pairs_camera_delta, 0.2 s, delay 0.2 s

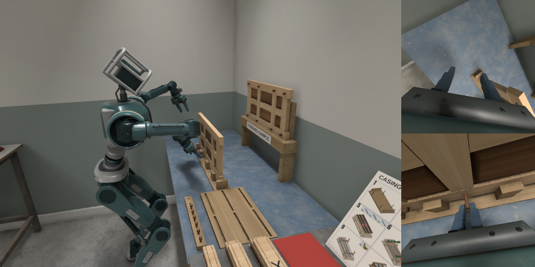R -6 150 1507, 65 66 37, 21 31 -93, 11. L -124 -177 1728, 40 79 47, 79 -4 -61, 59. Base. Camera 692, -3 -94 -33

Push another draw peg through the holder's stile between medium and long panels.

R: position x=+18 y=-3 z=+4 rotation rx=+0.1 ry=+0.0 rz=-0.1 grip=-11 | L: position x=+0 y=+0 z=+0
